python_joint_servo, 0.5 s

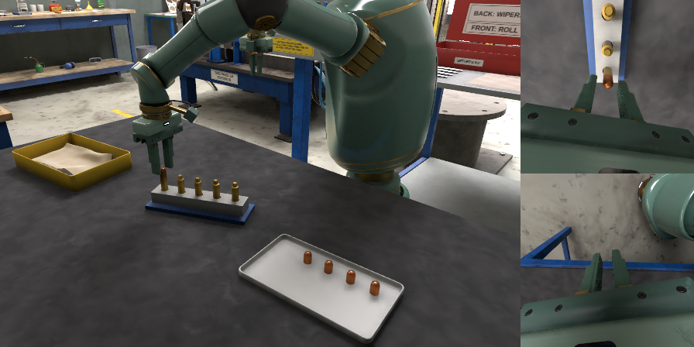R joints 97 59 -69 130 142 -130 49, 420 -239 194, 1 0 -100, -94 35 -1, 16. L joints -38 131 26 93 133 -66 20, 546 396 102, 1 1 -100, 36 93 1, 32. Torso joints 193. Base. Camera 204 1190 486, 13 -89 -44, -99 -14 0
right.servo_j([1.689, 1.023, -1.200, 2.269, 2.478, -2.266, 0.849])
right.gripper.move(0.016)
left.servo_j([-0.665, 2.294, 0.453, 1.617, 2.330, -1.157, 0.347])
left.gripper.move(0.032)
torso.move(0.193)
base.move(0.000, 0.000, 0.000)

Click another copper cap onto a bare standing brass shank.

left.servo_j([-0.336, 2.088, 0.262, 1.839, 2.256, -1.292, 0.413])
